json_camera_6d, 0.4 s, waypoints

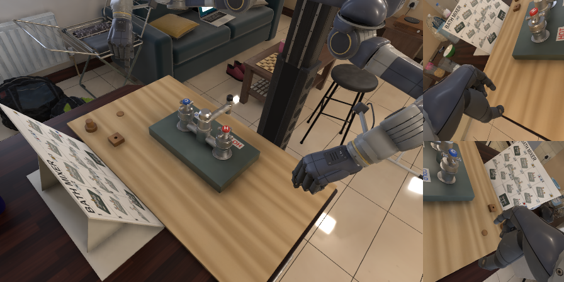R -292 -283 956, -7 69 72, 3 73 -69, 55, tips 15 -1 124, 15 94 126, 6 43 74, -10 40 66, -21 39 59. L 232 104 647, -8 68 73, 100 3 8, 21, tips 15 -22 125, 15 -72 126, 6 -43 74, -10 -40 66, -21 -39 60. Base. Camera 713, 7 -68 -73
{"right": {"position": [-0.292, -0.283, 0.956], "rotation": [0.997, 0.027, 0.075, 0.032, 0.728, -0.685], "gripper": 0.055, "thumb": [0.015, -0.001, 0.124], "index": [0.015, 0.094, 0.126], "middle": [0.006, 0.043, 0.074], "ring": [-0.010, 0.040, 0.066], "little": [-0.021, 0.039, 0.059]}, "left": {"position": [0.232, 0.104, 0.647], "rotation": [-0.033, -0.729, 0.684, 0.997, 0.029, 0.078], "gripper": 0.021, "thumb": [0.015, -0.022, 0.125], "index": [0.015, -0.072, 0.126], "middle": [0.006, -0.043, 0.074], "ring": [-0.010, -0.040, 0.066], "little": [-0.021, -0.039, 0.060]}, "base": [0.000, 0.000, 0.000]}

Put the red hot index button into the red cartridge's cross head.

{"done": true}
